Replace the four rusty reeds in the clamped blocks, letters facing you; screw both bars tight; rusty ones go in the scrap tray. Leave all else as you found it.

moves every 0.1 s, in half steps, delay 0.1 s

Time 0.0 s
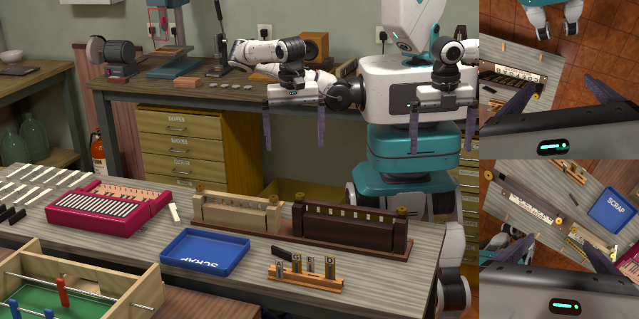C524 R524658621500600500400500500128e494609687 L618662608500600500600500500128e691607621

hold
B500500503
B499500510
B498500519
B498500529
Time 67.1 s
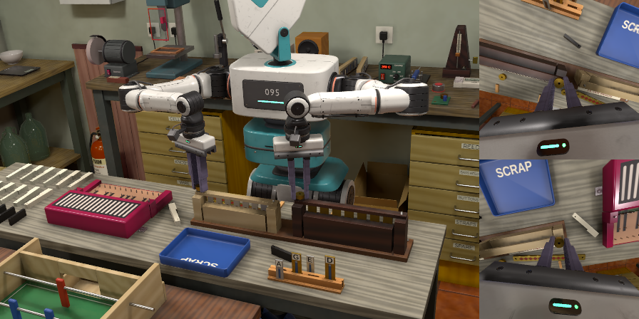C524 R454697644500600500415500553024e404639698 L526692612500600501402500479024e601628618

R500498498500390500500 L500500500500392500500
R500498498500392500500 L500500500500392500500
R500498498500392500500 L500500500500392500500e503484505
R500498498500398500514 L500500500500398500514
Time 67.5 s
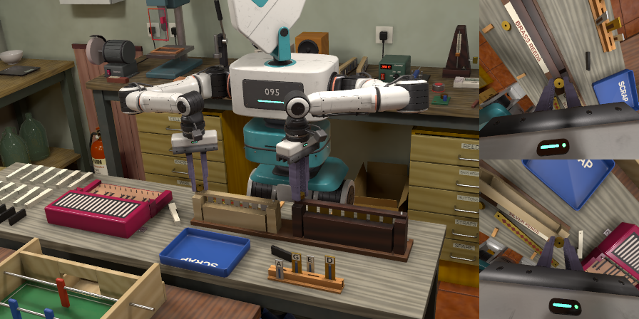C524 R454697644500600500404500473024e404641698 L526692612500600500449500414024e601625619

R500498498500436500500 L500500500500434500500
R500500498500482500500 L500500500500482500500
R500500498500540500500e499492502 L500500500500540500500
R500500502500588500500 L500502500500586500500
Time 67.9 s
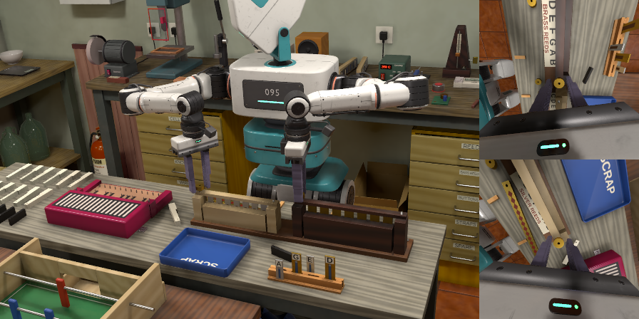C524 R454697644500600500409500459038e404641698 L526692612500600501463501407038e601625619

R500498502500606500500 L500500500498606500500
R500500502500608500500 L500500500498610500500
R500500500500608500500 L500500500500610500500e500508498
R500500500500610498500 L500500500500608500500
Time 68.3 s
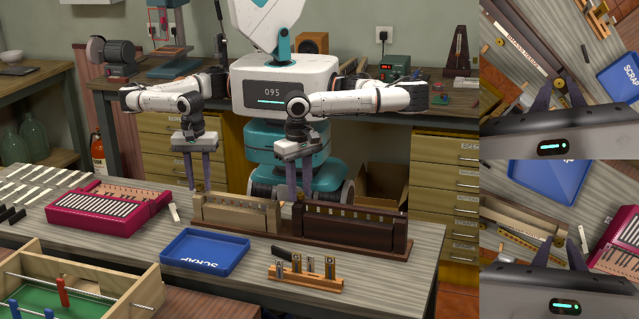C524 R454697644500600500408500538038e404640698 L526692612500600500407500464038e601627618

R500500500500610498500e500488502 L500500500500608500500
R500502500500608500500 L500500500500610500500
R500500500500608500500 L500500498500610500500
R500500500500610500500 L500500498498608500500
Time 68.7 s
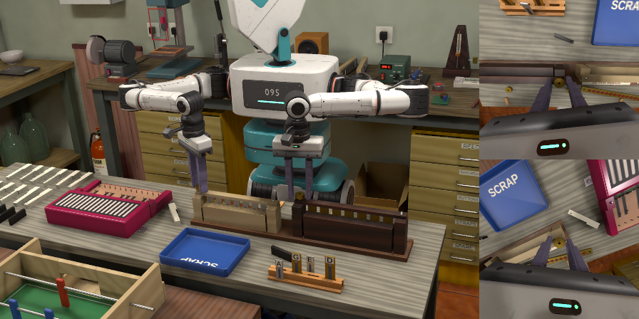C524 R454697644500600500466500594038e403638699 L526692612500600501411500545038e601630618

R500500500500610500500 L500500500498608500500e500502500
R500500500500608500500 L500500502500610500500
R500500500500608500500 L500500500500610498500
R500500500500610500500e500488502 L500500500500608498500
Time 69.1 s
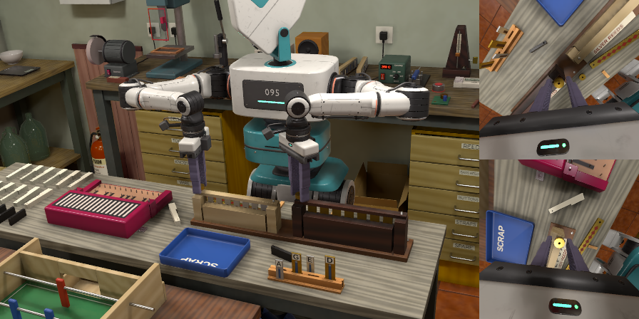C524 R454697644500600500547500588038e404638699 L526692612500600500473500596038e601632617

R500500500500610500500 L500500500500608500500
R500498500500608500500 L500500500500608500500
R500500500500608500500 L500500500500610500500
R500500500500610500500 L500500500500610500500e502504500
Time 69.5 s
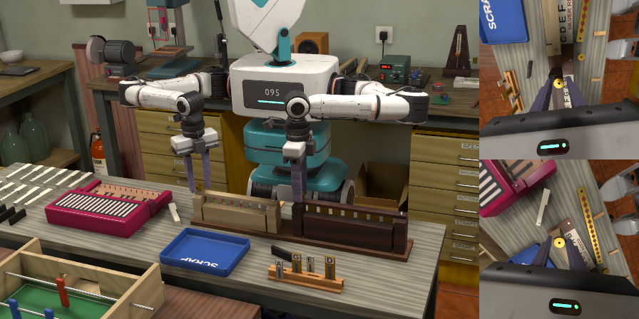C524 R454697644500600500597500524038e404636699 L526692612500600500553500585038e600634617

R500500500500610500500 L500500500500608500500
R500500500500608500500 L500500500500608500500
R500500500500608500500e499490504 L500500500500610498500
R500500500500608500500 L500500500500610498500
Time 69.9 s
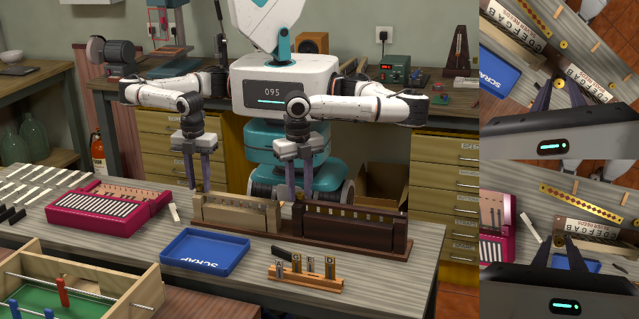C524 R454697644500600500583500444038e404634700 L526692612500600500598500517038e600636617

R500500500500608500500 L500500500500608500500e500502500
R500500500500610500500 L500500500500608500500
R500500500500610502500 L500500500500608500500
R500500500500608502462e502482501 L500500500500610500462
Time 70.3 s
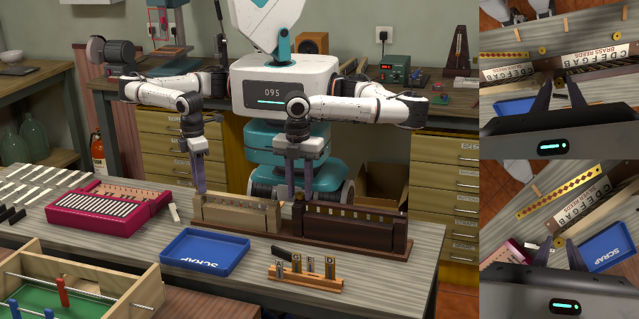C524 R454697644500600500514500401038e404632700 L526692612500600500579500439038e600637616

R500500500500608500500 L500500500500610500500
R500500502500602500500 L500500500498600500500
R500500500500564500500 L500500498498562500500
L500500500500522500500
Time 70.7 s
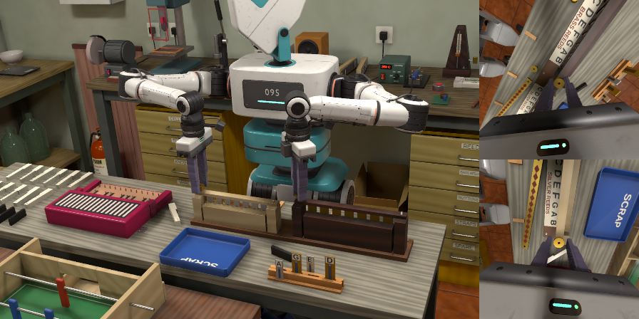C524 R454697644500600500449500414038e404629700 L526692612500600500523500403025e600639616

hold
hold
R500500500500500500500
hold
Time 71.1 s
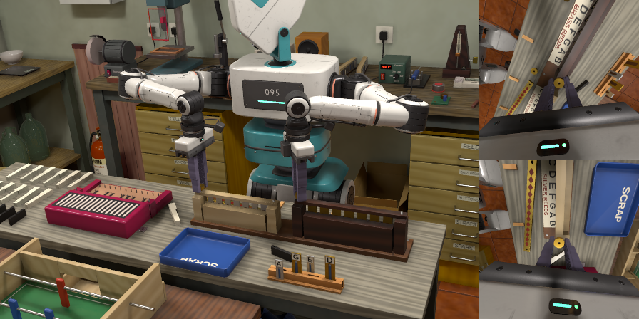C524 R454697644500600500448500415025e404629700 L526692612500600500521500402025e600639616

hold
R500500498500454500500 L500500500500454500500e502490501
R500500498500408500500 L500500500500408500500
R500500498500392500500 L500500500500392500500
R500500498500392500500 L500500500500392500500
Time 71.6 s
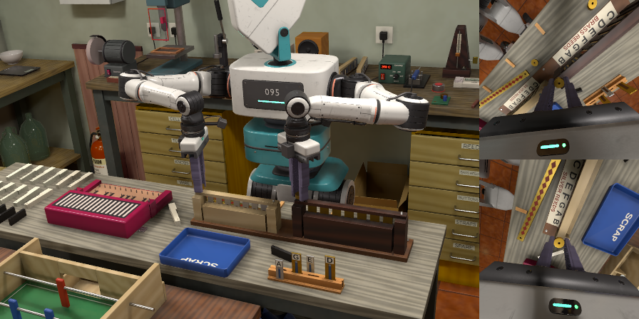C524 R454697644500600500500500400025e404631700 L526692612500600500570500428025e600637616

R500500498500392500500 L500500500500392500500
R500500498500392500500 L500500500502392500500e500486502
R500500498500392500500 L500500500500392502500
R500500498500390500500e498506500 L500500500500390500500
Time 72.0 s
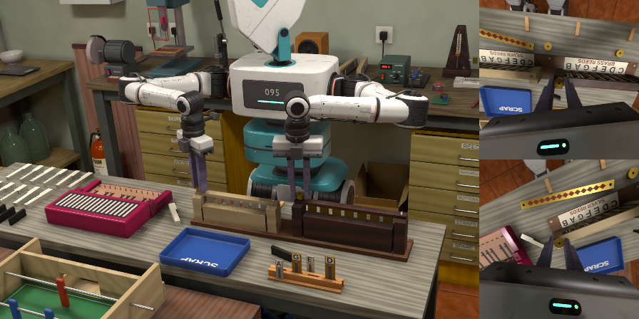C524 R454697644500600500574500432025e404634699 L526692612500600500600500502025e600635617

R500500498500390500500 L500500500500390500500
R500500498500392500500 L500500500500392502500
R500500498500392500500 L500500500500392502500
R500500498500392500500 L500500500500392502500
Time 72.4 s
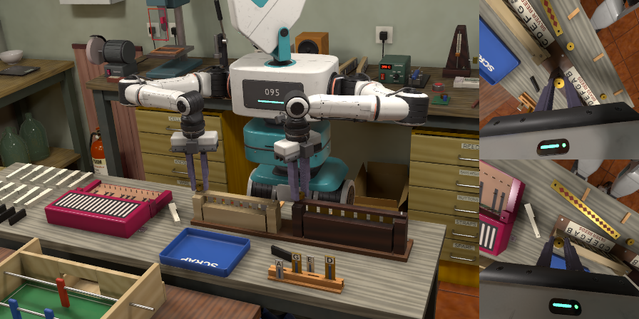C524 R454697644500600500600500509025e404636699 L526692612500600500565500576025e600634617

R500500498500392500500e500502500 L500500500500392502500e503488503
R500500498500390500500 L500500500500390502500
R500500498500390500500 L500500500500390500500
R500500498500392500500 L500500500500392500500
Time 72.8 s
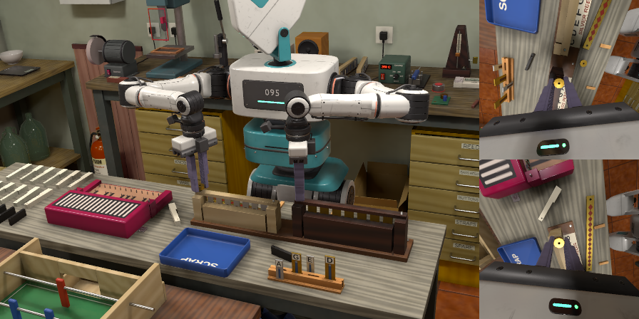C524 R454697644500600500560500580025e404637699 L526692612500600500488500599025e601632617

R500500498500392500500 L500500500500392500500
R500500498500392500500 L500500500500392500500e499486502
R500500498500392500500 L500500500500392500500
R500500498500390500500 L500500500500390500500
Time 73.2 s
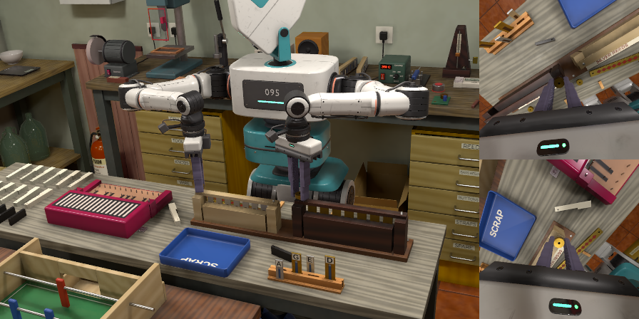C524 R454697644500600500482500598025e404639699 L526692612500600500419500558025e601630618

R500500498500390500500e500500500 L500500500500390500500
R500500500500392500500 L500500500500392500500
R500500500500392500500 L500500500500392500500e503486503
R500500500500392500500 L500500500500392502500
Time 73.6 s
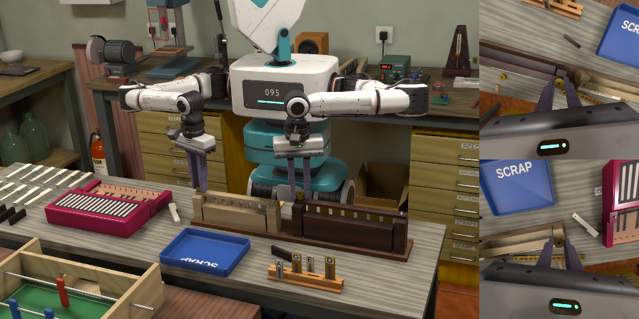C524 R454697644500600500415500553025e403640699 L526692612500600500402500479025e601628618

R500500500500392500500 L500500500500392502500
R500500500500390500500 L500500500500390500500
R500500500500390500500 L500500500500390500500e499484504
R500500500500398500513 L500500500500398500513
